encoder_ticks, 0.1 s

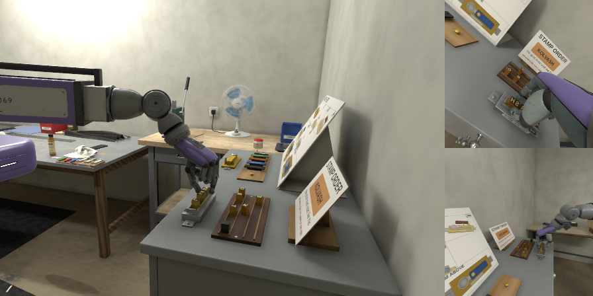R joints -26 89 30 -16 -53 26, 632 251 994, 2 0 -100, 100 10 2, 1, tips 15 34 121, 16 68 123, 7 32 70, -7 29 65, -16 31 57. Torso joints 706. Base. Camera 870 -349 1260, -30 92 -24, 95 32 4
1752,3060,30,1868,1441,2342,1,15,34,121,16,68,123,7,32,70,-7,29,65,-16,31,57,706,0,0,2048

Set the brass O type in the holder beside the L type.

1751,3072,31,1870,1429,2339,16,15,23,121,15,73,123,7,35,80,-8,29,72,-17,31,64,706,0,0,2048
